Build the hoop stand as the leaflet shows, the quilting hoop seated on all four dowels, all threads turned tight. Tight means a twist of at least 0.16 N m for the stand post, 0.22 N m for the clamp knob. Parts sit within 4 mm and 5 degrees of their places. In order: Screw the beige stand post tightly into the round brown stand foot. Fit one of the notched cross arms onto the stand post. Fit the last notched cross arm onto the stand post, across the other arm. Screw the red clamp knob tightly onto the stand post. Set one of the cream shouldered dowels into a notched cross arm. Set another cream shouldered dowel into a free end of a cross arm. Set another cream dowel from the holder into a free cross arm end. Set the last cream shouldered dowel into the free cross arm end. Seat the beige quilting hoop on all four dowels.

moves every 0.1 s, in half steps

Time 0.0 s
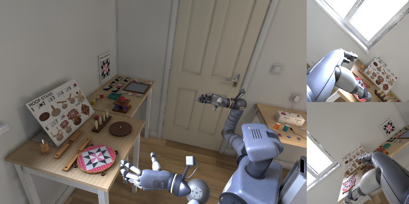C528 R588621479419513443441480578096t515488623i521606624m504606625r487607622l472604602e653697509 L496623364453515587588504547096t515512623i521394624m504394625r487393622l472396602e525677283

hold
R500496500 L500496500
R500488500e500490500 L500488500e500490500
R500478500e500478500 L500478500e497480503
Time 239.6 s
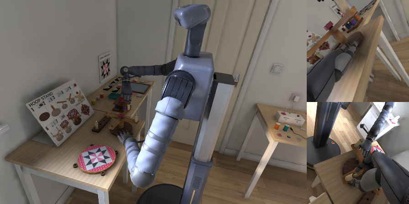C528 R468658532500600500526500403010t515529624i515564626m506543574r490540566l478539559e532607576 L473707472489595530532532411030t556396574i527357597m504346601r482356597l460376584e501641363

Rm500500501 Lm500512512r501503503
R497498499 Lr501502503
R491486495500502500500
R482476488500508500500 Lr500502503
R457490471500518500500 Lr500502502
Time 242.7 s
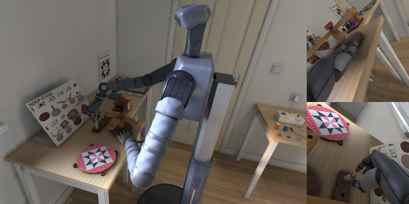C528 R417678498500600500451500413009t515529624i515564626m506543574r490540566l478539559e500619544 L473707472489595530532532411029t556396574i527357597m505347602r483355598l460376584e501641363

R500510500
Li500501501
hold
Rt500505500i500495500
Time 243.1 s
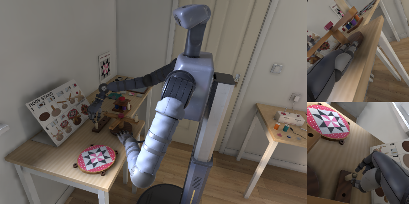C528 R417680498500600500451500413009t515530624i515564626m506543574r490540566l478539559e501619543 L473707472489595530532532411029t556396574i527357597m505347602r483355598l460376584e501641363

hold
Rt500505500i500494500
Rt500505500i501494500 Lr500500501
Rt500504500i501494500
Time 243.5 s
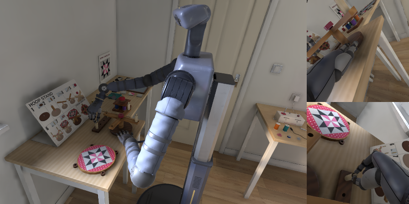C528 R417680498500600500451500413000t515535625i516557626m506543574r490540566l478539559e501619543 L473707472489595530532532411030t556396574i527357597m505347602r483355597l460376584e501641363

Ri501496500
Rt500504498i500495498m500500499r500500499 Lr499500500
Rt501507497i501492496m500500497r500500497l501500498 Lm500513513r500501500
hold
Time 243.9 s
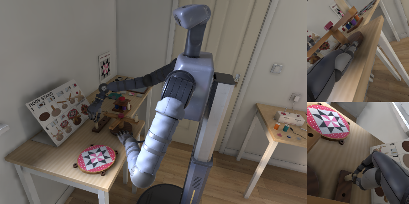C528 R417680498500600500451500413000t515536624i516555625m506544572r490540564l479539558e501619543 L473707472489595530532532411030t556396574i527357597m504346602r482355598l460376584e501641363

Rt501509498i501492498m500500497r500500497l501500497 Lr500501501
Rm500500497r500500497 Lr500500499
Rm500500497r500500497l500500498
Rm500500497r500500497l500500498 Lm500513512r500499498
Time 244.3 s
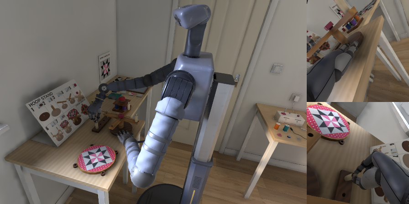C528 R417680498500600500451500413000t515536625i516556626m506544569r490540561l479540555e501619543 L473706472489595530532532411029t556396574i527357597m504347602r482356599l460376584e501641363

R498488501 Lr500499498
R500466500500502500500m500500497r500501498l500501498 Lr500499498
R507444495500508500500 Li499500501r500499497
R520430487500516500500 Lr499499496
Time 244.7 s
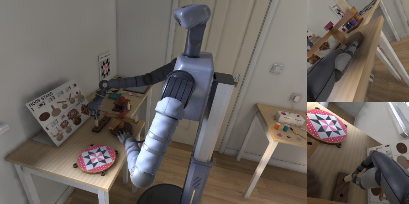C528 R418673498500600500449500414000t515536625i516556626m506544566r490540559l479540553e501618546 L473706472489595530532532411029t556396574i527357597m504347602r482356599l460376584e501641363

R532420479499524498500m500501498r500501499l500501499 Lr499498495
R540416476499530498500 Li500503503r499497494
R547428468500532500500 Li500504504r500500499
R559450461500532500500 Li500503503r501502503
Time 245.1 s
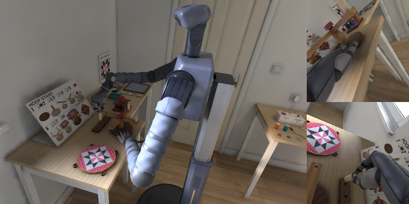C528 R426656493499600501433500426000t515536625i516556626m506545564r490541558l478541552e507616554 L473707472489595530532532411030t556396574i526357597m504347602r482353593l460376584e501641363

R572472451497532499500 Li501500500r501502504
R579488446497532499500 Lm501513512r501502504
R574498450499530498500 Lr500501502
R563502459499524498500
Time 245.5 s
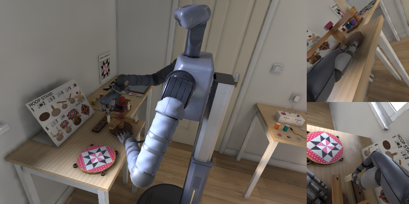C528 R444652481499600500416500445000t515536625i516556626m506545564r490541558l478541552e513621555 L473707472489595530532532411030t556396574i527356596m504346601r482355597l460376584e501641363

R542502471499516498500r499501499
R519502488 Li501500500
R501500497500502500500
Li500501501m501513513r500500501
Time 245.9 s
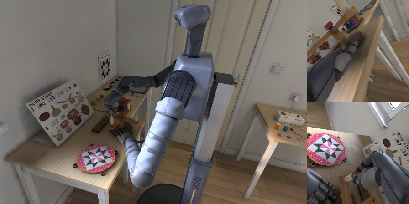C528 R448653478499600500414499450000t515536625i516556626m506545564r490542557l478541552e515623554 L473707472489595530532532411030t556396574i527356596m504346601r482355597l460376584e501641363

R498500501
R498506501 Li500501500
R496512500 Li500501501m500514514r500501501
R496518500 Li500501501
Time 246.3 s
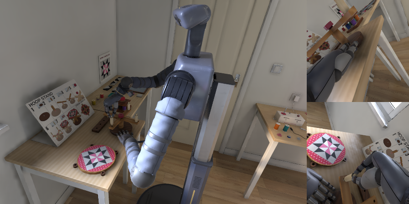C528 R447654478499600500414499449000t515536625i516556626m506545564r490542557l478541552e515624554 L473707472489595530532532411030t556396574i527356596m504346601r482355598l460376584e501641363

R498520501 Li500502502r499500500
R500516500 Lr500501500
hold
R498502501 Lm500513513r500500499
Lr500499498
Lm501512512
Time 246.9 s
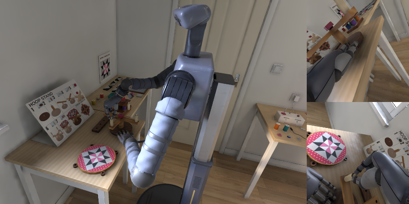C528 R447657478499600500414500449000t515536625i516556626m506545564r490542557l478541552e516625553 L473706472489595530532532411029t556396574i527357597m504347602r482356599l460376584e501641363

R499502503t501511496i502488495 Li499501502m501514512r500499497
R501506502t501512496i502487495m500500499r500501499l500500499 Lr500499497
R503508503 Lm500513512r500499496
R504510505t502512496 Lr500498495
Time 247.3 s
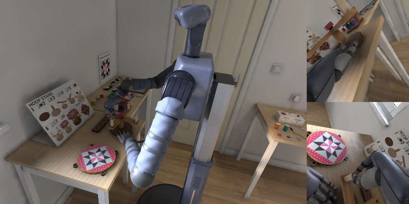C528 R448657478499600500414499449000t515536624i516555626m506545564r490543556l478542551e517625554 L473707472489595530532532411029t556396574i526357597m504347602r482355598l460376584e501641363

R502510504m500500499 Li500501501r500498495
R502514504 Lm501513512r500500501
R502516504 Lr500502504
R502520504
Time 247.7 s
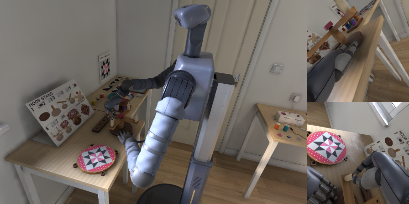C528 R448658478498600499414498449000t515536624i516555626m506545563r490543556l478541551e517625554 L473707472489595530532532411030t556396574i526356597m504346601r482354596l460376584e501641363

R502524504 Lm501513513r500501501
R502526504
R502526506
Lm501514513r500501502
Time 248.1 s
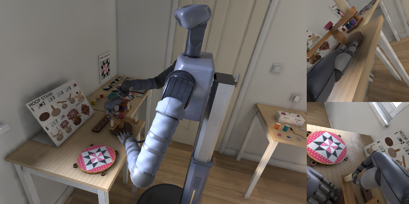C528 R448659478498600499414498449000t515536624i516554625m506545563r490543556l478541551e518626554 L473707472489595530532532411030t556396574i526356597m504346601r482355597l460376584e501641363

hold
hold
R502524504 Li501502502r500501501
R503526503 Lr499500500
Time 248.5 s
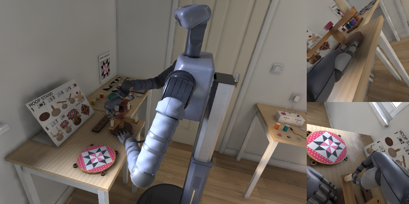C528 R448659478498600499414498449000t515536624i516554625m506545563r490543556l478541551e518626554 L473707472489595530532532411029t556396574i527357597m504347602r482355598l460376584e501641363

Lr499500500
Lr500501500
R502518506 Li500501502r501501500
R502512504
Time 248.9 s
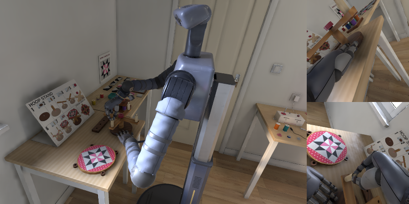C528 R448659478498600499414498449000t515536624i516555625m506545563r490543556l478541551e518626554 L473707472489595530532532411030t556396574i527357597m504347602r482355597l460376584e501641363

R499508503
R498502501t501510497i502491497 Li500502503m501514513r500499500
R500502500501500497500t500503499i500497499e492494501 Li500503503
R500502500t500499500i500501500 Li500504504r500500501
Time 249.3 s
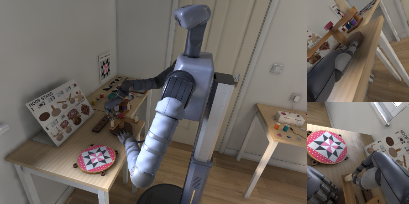C528 R448659478499600500414499449000t515536625i516555626m506545563r490543556l478541551e517625554 L473706472489595530532532411029t556396574i527357598m505347602r482354597l460376584e501641363

Rt500498500i499502500 Li500504504
Rt500497500i499503500 Li500500499m501513513
Rt500496500i499504500
Rt500495500i499508500m500498503r500499502l500499501 Li500499498m501512512r500500499
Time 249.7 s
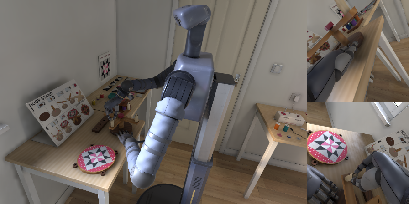C528 R448659478500600500414500449006t515531625i516559626m506545563r490543556l478541551e517625554 L473706472489595530532532411029t556396574i527358599m505347603r483355598l460376584e501641363

Rt500497500i499508500m500499504r500498506l501498505 Li500500498
Rt500499500i499505500m500499508r500499504l501499504 Li500500498m500512511r500500499
Ri500501500 Li500500497m500511511
Ri500499500m500500503r500500502l500500502 Lr500500501
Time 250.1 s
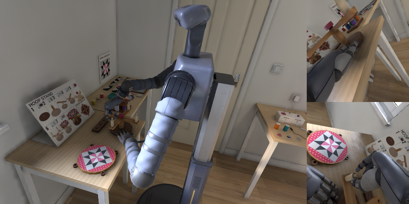C528 R448659478500600500414500449010t515529625i515565626m506543571r490541561l478540555e517625554 L473707472489595530532532411030t556396574i527356597m505346602r483355597l460376584e501641363

R498500501i500498500m500500502 Li500502499m500512512
Rm500500502r500500502 Li500498496
Rr500500502l500500502 Li500499499r500501501
R498498501m500500502r500500502 Li500499500r500502502
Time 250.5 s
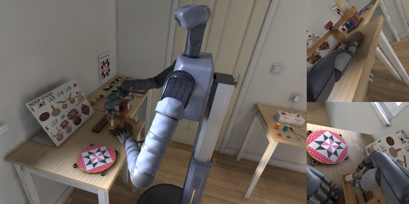C528 R448659478500600500414500449009t515529625i515564626m506543573r490541564l478540558e517625554 L473707472489595530532532411030t556396574i527356593m505346601r482354597l460376584e501641363

R498496501r500500502 Li500499501r500502501
R498494501l501500501 Li500500502m500514513r499500500
Rr500499501 Li500502503r500501500
Li500502502m500513512r500501501
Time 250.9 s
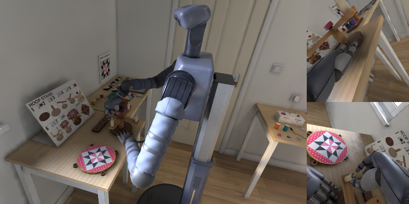C528 R448658478500600500414500449009t515529625i515564626m507543574r490541565l479540559e516625554 L473707472489595530532532411030t556396574i527356596m504346601r482355597l460376584e501641363

Rr500499501 Li500501501m500514513
Li500501502r500501502
R498498501 Li500500501
R497486508 Li500501501r500501501
R491476519 Li500501501
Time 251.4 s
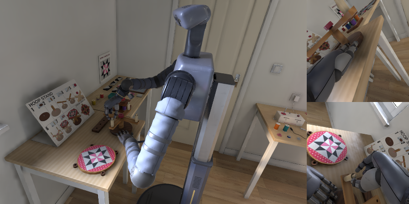C528 R448657478500600500414500449009t515529625i515564626m507543574r490540566l479540559e516624554 L473707472489595530532532411030t556396574i527356596m504346601r482355597l460376584e501641363

R481490547
R471512574
R465526589
R464528592 Li500501502r500501502
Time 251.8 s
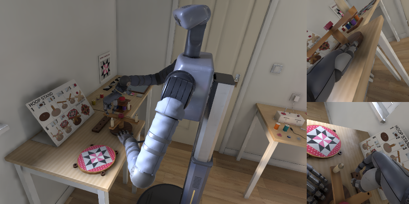C528 R443657492500600500414500449009t515529625i515564626m507543574r490540566l479540559e519620561 L473707472489595530532532411030t556396574i527356596m504346601r482355597l460376584e501641363

R464528592
R464528592 Li500501501m500514513
R463528590 Li499504504
R463528590 Li500501501
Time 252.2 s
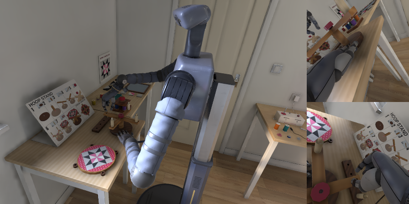C528 R435663511500600500414500449009t515529625i515564626m507543574r490540566l479540559e523616566 L473706472489595530532532411029t556396574i527357598m504347602r482355598l460376584e501641363

R464526592 Lm500513513r501502501
R465526589 Li500500499m500513513r501502501
R471524578 Li500500499r501500500
R476520561 Li500500498m500513512r500501501
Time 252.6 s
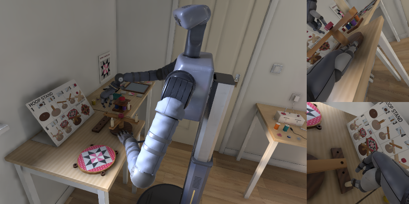C528 R429668530500600500414500449009t515529625i515564626m507543574r490540566l479540559e523614568 L473706472489595530532532411029t556396574i527357598m504347603r483356598l460376584e501641363

R485512535 Li500500498r500500501
Li500500498r500500499
R498500501 Li500500497
Lm501512512
